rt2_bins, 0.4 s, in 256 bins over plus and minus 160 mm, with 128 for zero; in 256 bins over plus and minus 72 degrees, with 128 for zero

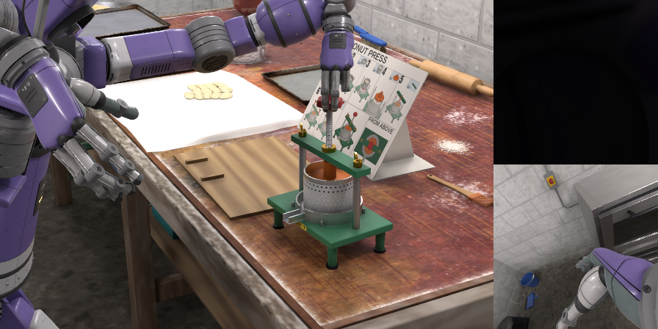R 303 -458 1324, 72 32 -61, 12 -93 -34, 96, tips 15 -12 123, 21 106 124, 4 106 125, -13 107 122. L 585 268 1122, 0 -1 -100, 6 100 -1, 44, tips 17 -17 124, 24 -76 126, 6 -76 125, -10 -40 61. Base. Camera 470 -1335 1678, -3 92 -40, 100 3 -3

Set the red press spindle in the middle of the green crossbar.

0 128 128 128 128 128 128 0 128 128 128 128 128 128 128 128 128 128 128 128 128 128 129 128 128 131 123 127 143 130 129 119 129 128 121 129 128 128 129 128 128 128
